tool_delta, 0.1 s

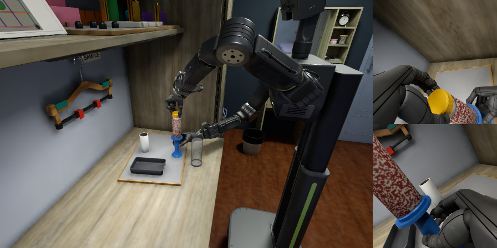R -43 557 881, -60 26 -76, -78 0 62, 18, tips 12 22 104, 19 52 106, 5 53 105, -9 36 47, -18 35 43. L -43 388 876, 1 100 -1, 57 -1 -82, 35, tips 12 -16 104, 20 -63 105, 5 -63 105, -8 -33 50, -18 -33 45. Base. Camera 634, 0 45 89, 100 -1 0

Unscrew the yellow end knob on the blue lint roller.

R498501500500500500485t496527490i498484494m500488494r500500500l500500500 L500500500500500460486t501488498i499506499m500506499r500499499l500500499
